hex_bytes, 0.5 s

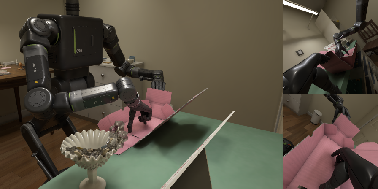R -1 415 893, 2 100 1, 58 -2 81, 68, tips 17 -11 122, 16 100 125, 6 44 75, -10 40 66, -21 39 60. L 81 358 1132, -4 73 -69, 6 69 72, 96, tips 15 12 123, 21 -108 123, 4 -106 125, -12 -107 122, -28 -104 102. Base. Camera 1209, 1 29 96, 100 -3 0

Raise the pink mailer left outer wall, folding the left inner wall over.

80F7FD7F880080080073B80080080080080080080080080080080080080080080080DBA683AAE34FB58C0008008008007FC81F811800800800800800800800800800800800800
